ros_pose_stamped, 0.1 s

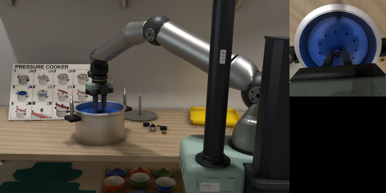R 479 524 122, 0 0 -100, 64 -77 0, 26. Base. Camera -830 323 498, 97 1 -23, 1 -100 2
pose: {position: {x: 0.4789, y: 0.5245, z: 0.1222}, orientation: {x: -0.941, y: -0.338, z: 0.001, w: 0.000}}
gripper: {position: 0.0263}
base: {forward: 0.0000, left: 0.0000, turn_left: 0.000}

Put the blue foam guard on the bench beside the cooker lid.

pose: {position: {x: 0.4789, y: 0.5244, z: 0.1312}, orientation: {x: -0.941, y: -0.337, z: 0.001, w: 0.000}}
gripper: {position: 0.0231}
base: {forward: -0.0001, left: 0.0000, turn_left: 0.000}
